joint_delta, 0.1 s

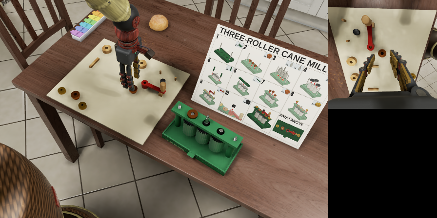R joints -30 34 32 79 0 35 -99, 571 308 83, 0 0 -100, -78 -62 0, 50. Torso joints 258. Camera 356 -373 898, 26 51 -82, 90 -44 1

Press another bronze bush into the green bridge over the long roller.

R498511505495504487499500
